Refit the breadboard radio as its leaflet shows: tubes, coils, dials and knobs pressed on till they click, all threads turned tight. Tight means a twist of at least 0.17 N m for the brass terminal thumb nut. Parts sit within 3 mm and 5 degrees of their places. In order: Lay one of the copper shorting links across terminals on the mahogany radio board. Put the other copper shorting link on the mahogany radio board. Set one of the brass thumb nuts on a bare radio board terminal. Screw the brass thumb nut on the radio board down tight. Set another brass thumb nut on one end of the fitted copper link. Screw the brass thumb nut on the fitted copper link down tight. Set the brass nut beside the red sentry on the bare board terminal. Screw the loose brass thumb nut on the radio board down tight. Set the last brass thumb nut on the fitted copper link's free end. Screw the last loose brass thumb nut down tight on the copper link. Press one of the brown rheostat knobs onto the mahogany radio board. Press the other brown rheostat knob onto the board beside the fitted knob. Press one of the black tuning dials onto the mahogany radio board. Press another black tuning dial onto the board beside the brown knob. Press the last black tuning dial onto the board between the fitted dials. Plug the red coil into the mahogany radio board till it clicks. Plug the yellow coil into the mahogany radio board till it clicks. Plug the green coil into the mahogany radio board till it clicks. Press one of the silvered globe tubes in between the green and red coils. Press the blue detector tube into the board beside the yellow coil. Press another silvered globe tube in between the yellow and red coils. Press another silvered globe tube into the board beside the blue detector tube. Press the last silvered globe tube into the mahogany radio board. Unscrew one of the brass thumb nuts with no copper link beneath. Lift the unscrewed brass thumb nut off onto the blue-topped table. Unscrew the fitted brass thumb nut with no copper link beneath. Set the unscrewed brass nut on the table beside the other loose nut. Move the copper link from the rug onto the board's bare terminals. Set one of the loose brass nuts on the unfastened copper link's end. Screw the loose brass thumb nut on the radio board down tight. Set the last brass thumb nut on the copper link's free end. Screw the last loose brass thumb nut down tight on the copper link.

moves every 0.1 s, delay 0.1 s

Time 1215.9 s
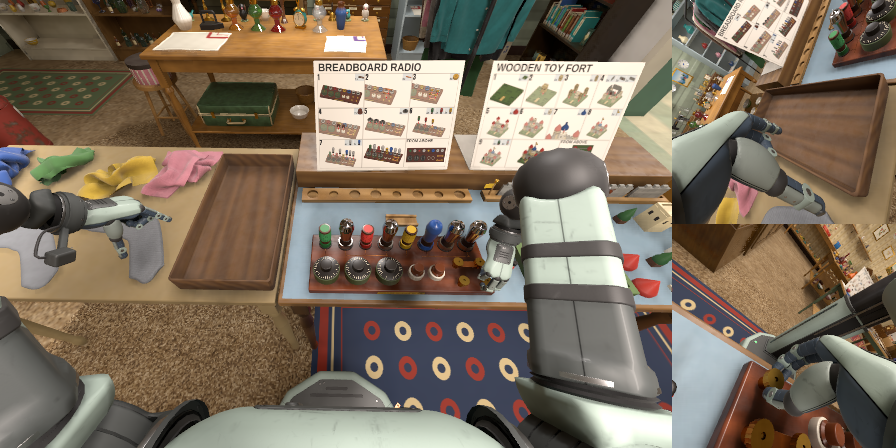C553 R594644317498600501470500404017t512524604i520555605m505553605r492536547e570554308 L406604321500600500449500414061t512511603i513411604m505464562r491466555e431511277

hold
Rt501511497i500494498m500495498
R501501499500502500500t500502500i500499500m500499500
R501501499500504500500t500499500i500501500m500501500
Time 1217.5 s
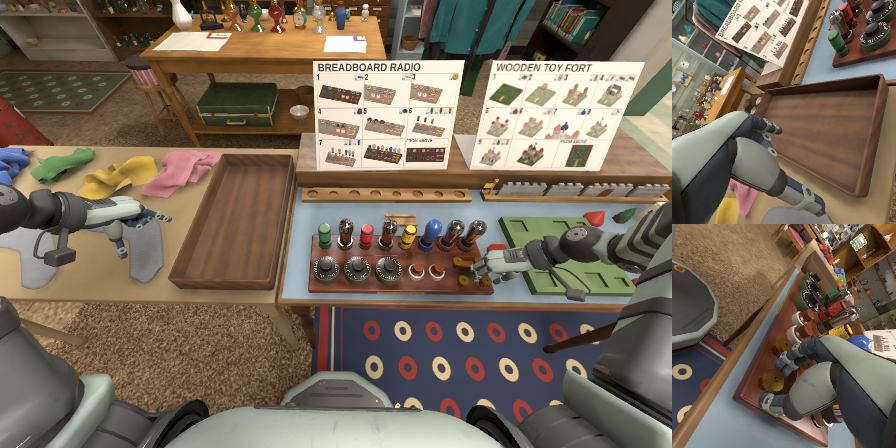C553 R594644318498600501405498531033t512517604i520562606m505562605r492534555e599541289 L406603321500600500449500414061t512511603i513411604m505464562r491466555e431511277

R502501499500552500500
R502501499500551500500
R502501498500552500500
R501501499500551499500
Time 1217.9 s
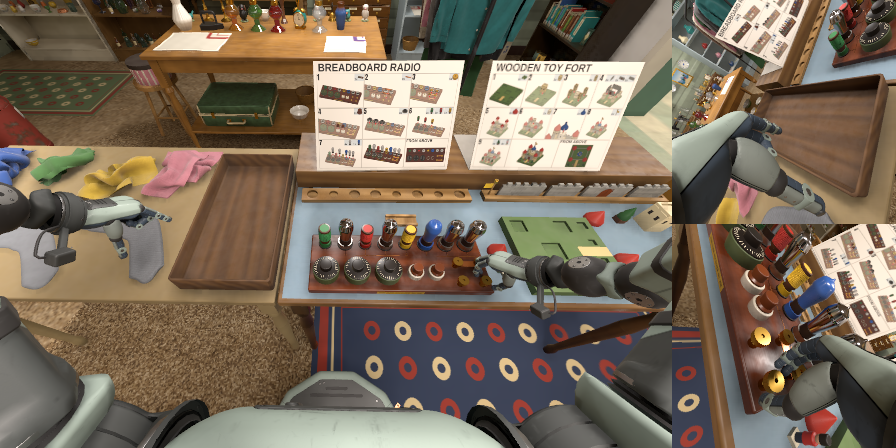C553 R594644318498600500453499588033t512517604i520562606m505562605r492534555e601533282 L406603321500600500449500414061t512511603i513411604m505464562r491466555e431511277

R501500499500544499500
R501501499500540500500e472489513
R502501499500537500500
R502501499500535500500
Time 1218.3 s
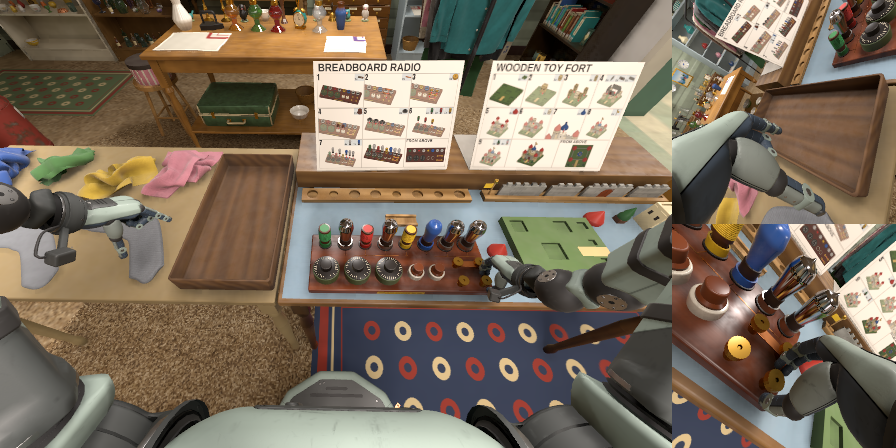C553 R594644317498600500517500598033t512517604i520562606m505562605r492534555e593529285 L406604321500600500449500414061t512511603i513411604m505464562r491466555e431511277

R500501499500533500500
R500501500500533500500
R501501500500536499500
R502501499500538499500
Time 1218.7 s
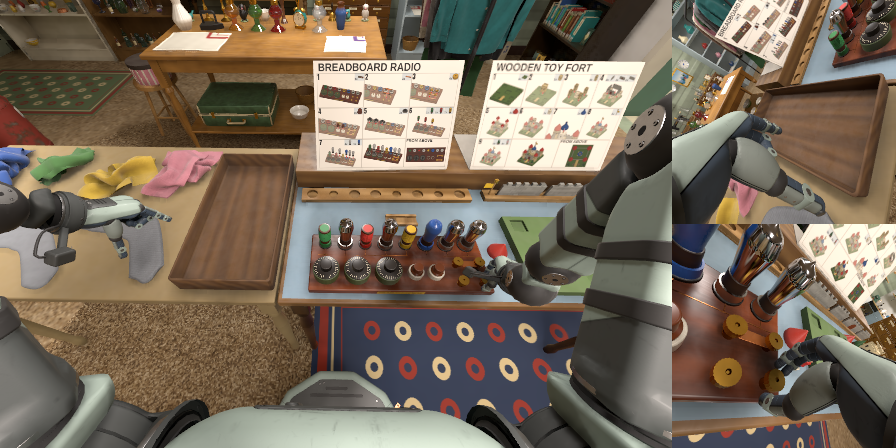C553 R594644317498600500561501579033t512517604i520562606m505562605r492534555e572528295 L406603321499600500449500414061t512511603i513411604m505464562r491466555e431511277

R501501499500541499500
R501501499500546500500
R501501500500551500500
R501501500500553500500
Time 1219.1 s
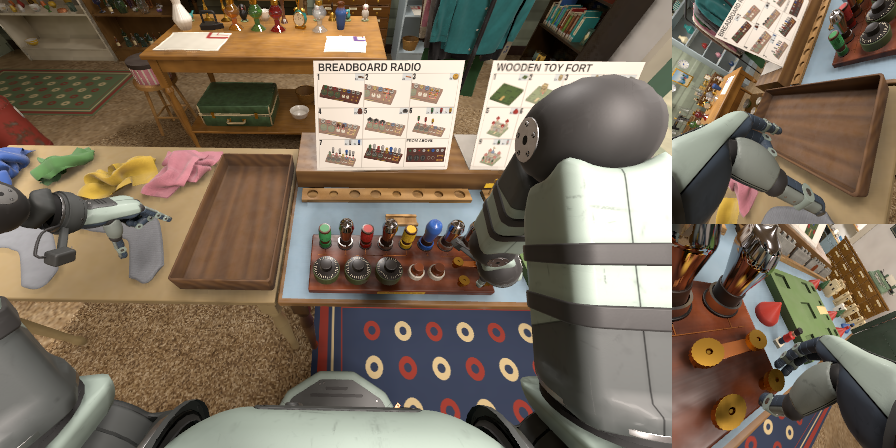C553 R594644317498600500595502531033t512517604i520562606m505562605r492534555e554531299 L406603321500600500449500414061t512511603i513411604m505464562r491466555e431511277

R500501499500544500500
R500501499500523500500
hold
hold
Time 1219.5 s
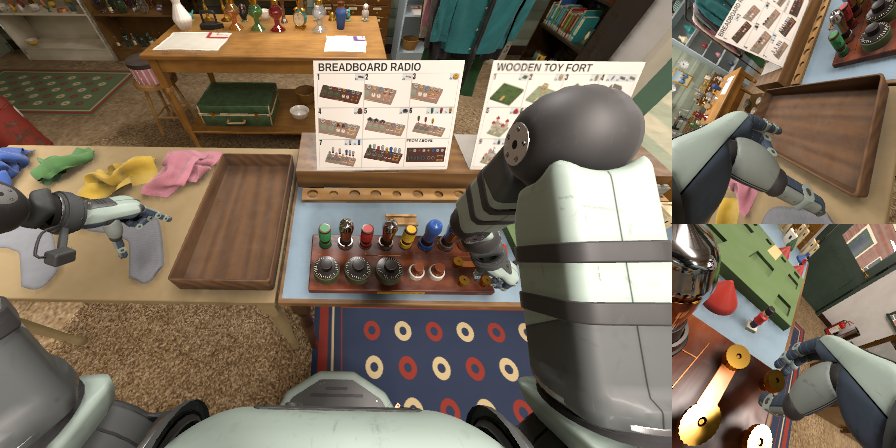C553 R594644317498600501596502473033t512517604i520562606m505562605r492534555e554534301 L406603321500600500449500414061t512511603i513411604m505464562r491466555e431511277

hold
R502501498t500503500i500496500m500497500
R502501498500499500500t500506500i500492500m500493500
Rt500509500i500492500m500491500
R501501500500499500500t500509500i500494500m500495500
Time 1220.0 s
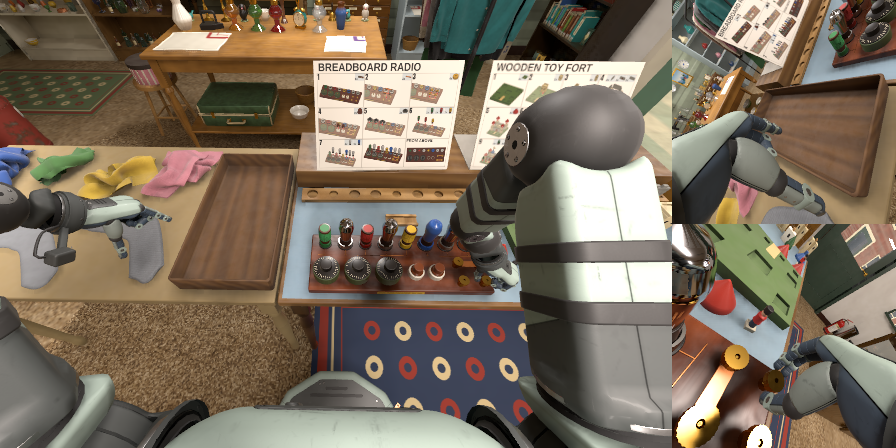C553 R594644317498600500596502473027t513519604i520559606m505559605r492534555e554533301 L406603321500600500449500414061t512511603i513411604m505464562r491466555e431511277

Rt500498500m500495500
R501501499t501503499i500496499m500498499
Rt501510497i499493498m500495498r500500498
R500501500500496500500t502518495i499491497m499493497
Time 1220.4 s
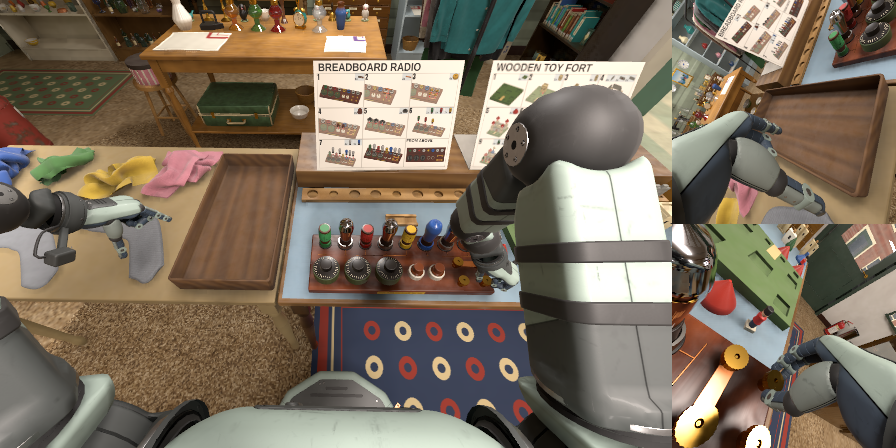C553 R594644317499600500597501474020t513521604i520554606m505553605r492534555e554533301 L406603321500600500449500414061t512511603i513411604m505464562r491466555e431511277

R501501500500478500500t502518495i499491497r500500497
R501501500501458500500t502518495i499489497m500492497
R502500499501449500500t502518494r500500498
R502500500500448501500r500500498
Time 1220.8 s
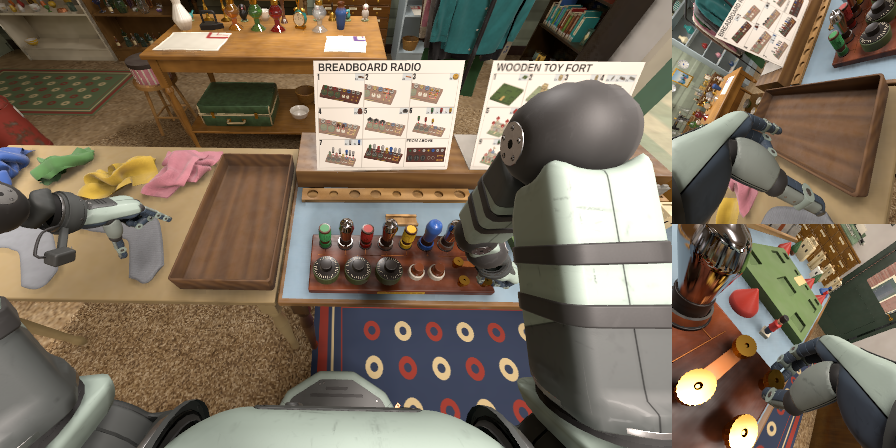C553 R594644317499600500599501514017t513524604i521554606m505553605r492534552e553532300 L406603321500600500449500414061t512511603i513411604m505464562r491466555e431511277

R501501500500453500500t501518494i498489496r500500498
R501501500501460500500e527492494
R501501500501464501500t500515496i498490497m499494498r500500498
R501501500500465501500t500512497i498492498m499495498
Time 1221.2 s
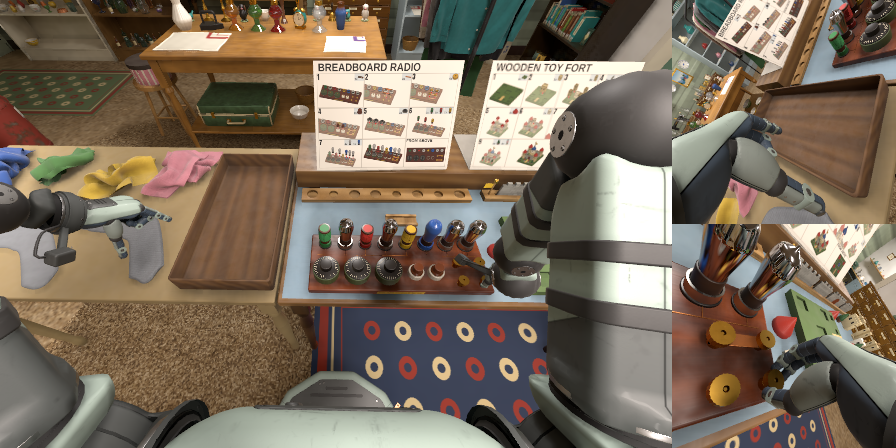C553 R594644317499600500571501571017t513524604i521554606m506553605r492534550e562530298 L406603321500600500449500414061t512511603i513411604m505464562r491466555e431511277

R501501500500466500500r500501498
R501501499500467500500m500495498
R501501499500464500500t501513496
R501501500501459500500t501515496i498490497m500494498r500501499
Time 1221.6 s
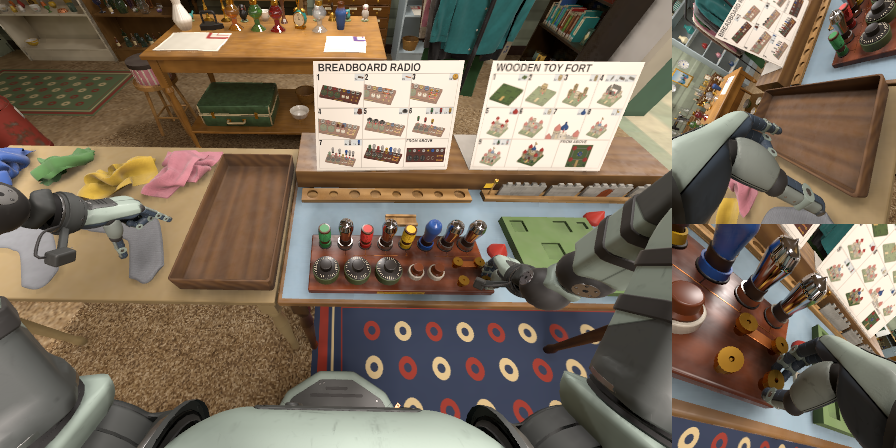C553 R594644317498600500530500595018t513523604i520554606m505553605r492535548e585528289 L406603321500600500449500414061t512511603i513411604m505464562r491466555e431511277

R501501500501456500500t501517494i498489496m500493497
R501501500501451500500t501518494
R501501500500448500500
R501500500500446500500
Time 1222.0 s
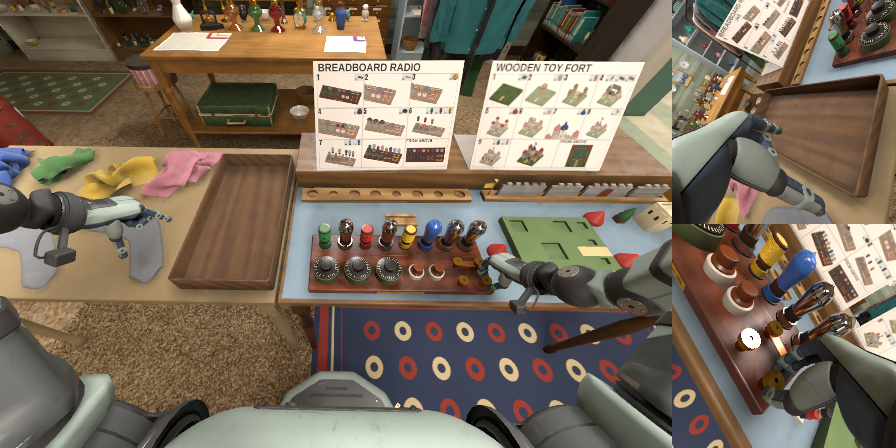C553 R594644318499600501465498594017t513523604i520554606m505552605r492536547e600531282 L406603321500600500449500414061t512511603i513411604m505464562r491466555e431511277

R501500500500445500500t500518494
R501501500500446500500
R500501500500446500500
R500501500500446500500
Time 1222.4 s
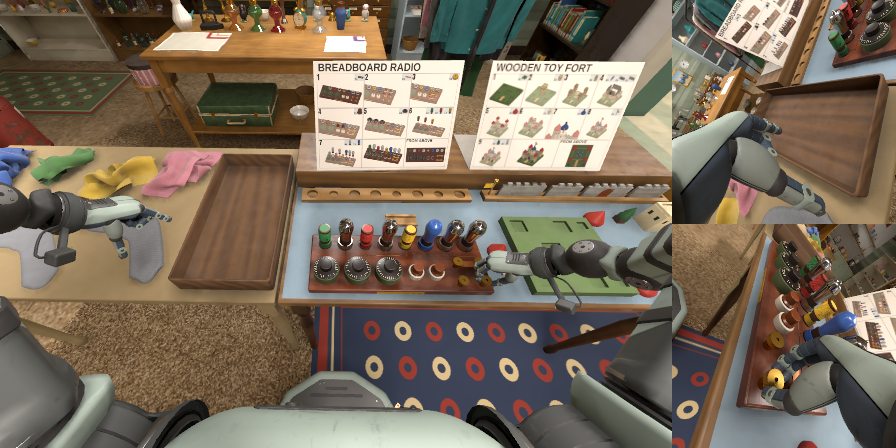C553 R594644318498600501409498541017t514524604i520555606m505552605r492536547e601538285 L406603321500600500449500414061t512511603i513411604m505464562r491466555e431511277

R500501500500447499500
R500501500500447499500
R500501499500447500500
R501501499499446500500t499517495i499487496
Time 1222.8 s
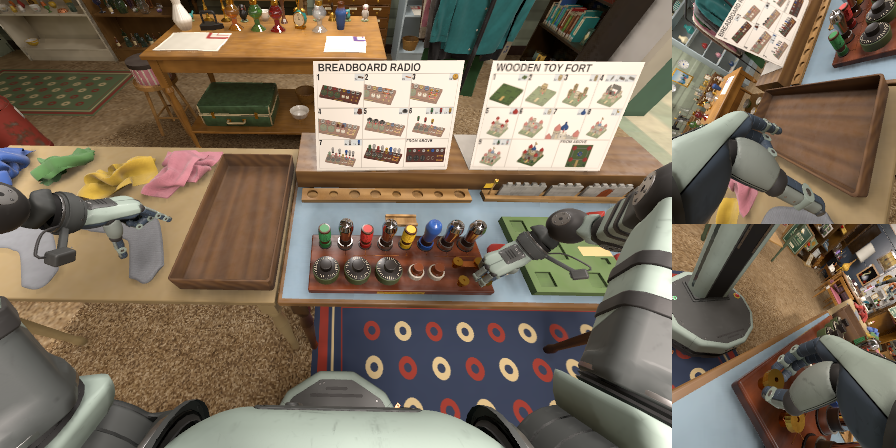C553 R594644318498600502406499465017t514524604i520555606m505553605r492536547e595546295 L406603321500600500449500414061t512511603i513411604m505464562r491466555e431511277

R501501499500447499500t498513496i499489497m500495498r500501500
R500501499500447499500t499512497i499490497
R500500499500453500500t501514496i498490497m500493497
R500500500500473500500t501512497i498492498m500494498
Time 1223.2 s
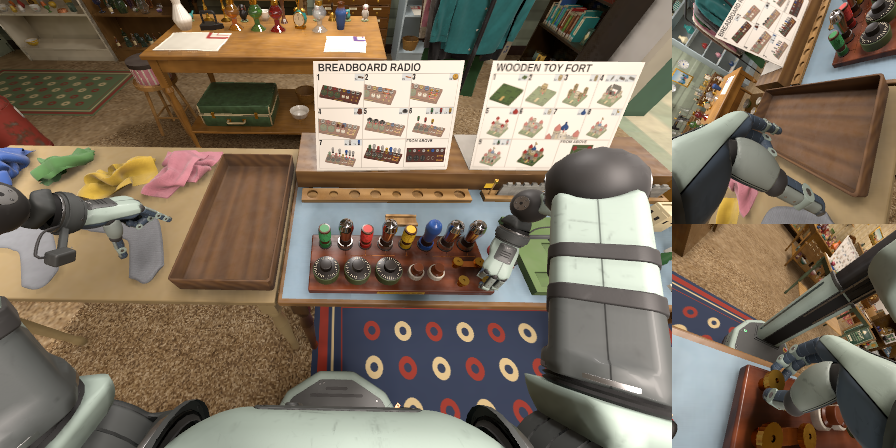C553 R594644317498600501464500407017t511523604i521554606m505553605r492537547e572553307 L406604321500600500449500414061t512511603i513411604m505464562r491466555e431511277

R501501500500491500500t501514496i498491497
Rt501515495i498489496m500493497
Rt501516495
Rt500509498i499494499m500496499
